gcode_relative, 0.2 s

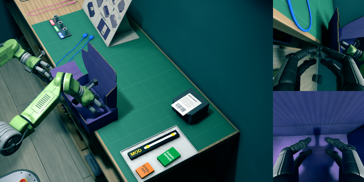R 576 -33 827, 52 2 -86, 4 -100 0, 40, tips 19 -28 147, 18 28 146, -18 28 146, -18 -27 146. L 471 254 802, 48 -79 -38, 3 -42 91, 13, tips 19 16 143, 18 -13 142, -18 -13 142, -18 13 142. Base. Camera 204 -1009 2033, 35 58 -73, 86 -51 0

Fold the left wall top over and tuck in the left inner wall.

T1 G91 G1 X-0.4 Y-0.2 Z-0.5 A0.0 B0.0 C0.0 S40.5
T2 G91 G1 X1.3 Y-6.6 Z27.7 A8.6 B4.3 C-5.2 S1.6
T2 M100 (thumb) 0.0 8.6 4.5
T2 M100 (index) 0.0 -12.2 6.3
T2 M100 (middle) 0.0 -12.3 6.4
T2 M100 (ring) 0.0 12.3 6.4
